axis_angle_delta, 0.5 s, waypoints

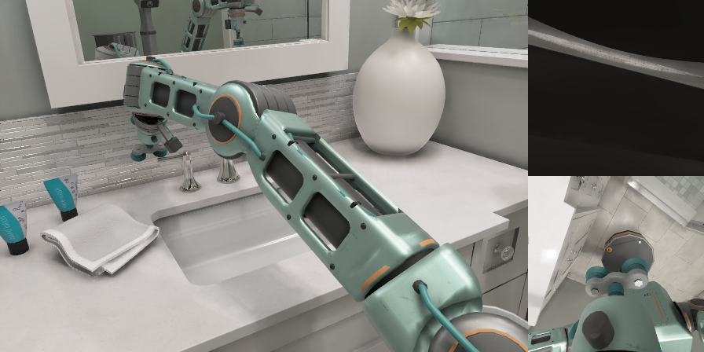R 459 11 1122, 0 0 -100, 0 -100 0, 40. L 530 847 969, 41 41 -82, 71 -71 0, 40. Camera -232 329 1261, 88 29 -38, 30 -95 -4

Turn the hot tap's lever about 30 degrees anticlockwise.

right position: 0.0 -0.1 0.0; rotation: 0.98 -0.19 0.04 0.1
left position: -1.3 -1.4 -1.6; rotation: 0.00 -0.04 1.00 10.3
